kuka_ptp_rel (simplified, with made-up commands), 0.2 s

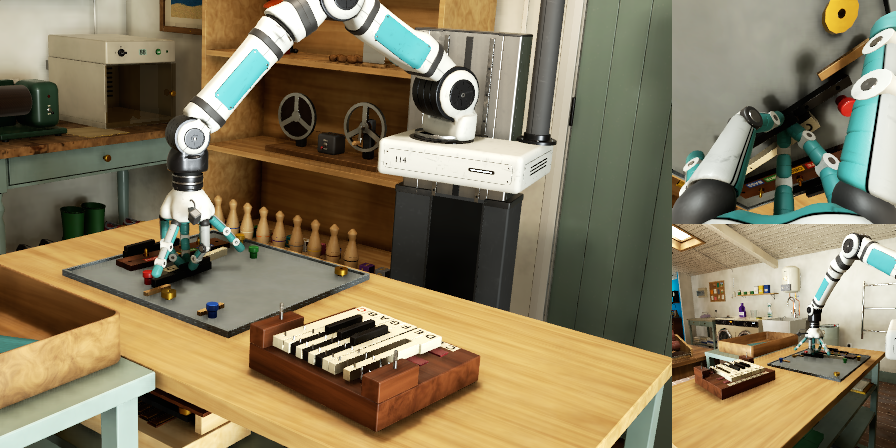R joints 33 50 87 0 43 66, 564 -325 841, 0 0 -100, -16 -99 0, 8, tips 0 -13 146, 112 -36 130, 7 9 147, -7 9 147, -112 -36 130. Torso joints 703. Base. Camera 1815 628 1358, -86 -43 -26, -46 89 5

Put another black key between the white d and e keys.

PTP_REL {A1 -0.01, A2 -1.61, A3 0.46, A4 0.00, A5 1.15, A6 0.02}
GRIP(11.9)
SET_thumb({thumb_x 0.0, thumb_y 11.6, thumb_z -11.4})
SET_index({index_x -3.0, index_y 1.0, index_z 2.0})
SET_middle({middle_x -5.7, middle_y -9.3, middle_z -9.6})
SET_ring({ring_x 6.9, ring_y -8.3, ring_z -9.6})
SET_little({little_x 2.1, little_y 1.2, little_z 2.0})
